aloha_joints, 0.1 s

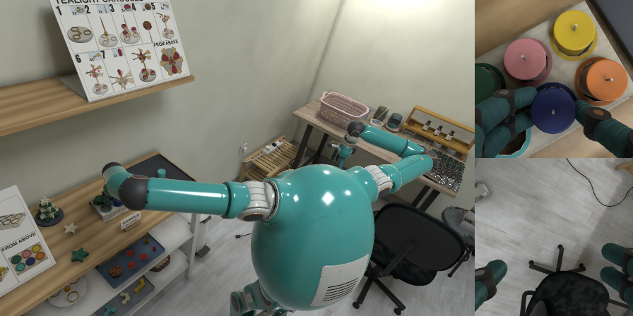R joints 15 93 8 137 91 -95 82, 306 -368 997, 14 -9 -99, 85 -51 16, 84, tips 0 -51 145, 12 50 146, -12 50 146. L joints 31 100 -52 85 -70 40 -105, 419 605 849, 35 -3 -94, -10 -100 0, 29, tips 0 24 145, 12 -22 147, -12 -22 146. Torso joints 475. Base. Camera -515 613 1807, 70 -38 -60, -35 -92 17
[0.547, 1.738, -0.904, 1.486, -1.219, 0.700, -1.833, 0.23, 0.000, 0.024, 0.145, 0.012, -0.022, 0.147, -0.012, -0.022, 0.146, 0.255, 1.630, 0.134, 2.392, 1.591, -1.654, 1.433, 0.66, 0.000, -0.051, 0.145, 0.012, 0.050, 0.146, -0.012, 0.050, 0.146, 0.475, 0.000, 0.000, 0.000]

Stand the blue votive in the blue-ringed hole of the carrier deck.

[0.547, 1.737, -0.903, 1.484, -1.216, 0.700, -1.837, 0.12, 0.000, 0.023, 0.145, 0.012, -0.021, 0.147, -0.012, -0.021, 0.146, 0.255, 1.631, 0.133, 2.392, 1.591, -1.654, 1.433, 0.66, 0.000, -0.051, 0.145, 0.012, 0.050, 0.146, -0.012, 0.050, 0.146, 0.475, 0.000, 0.000, 0.000]
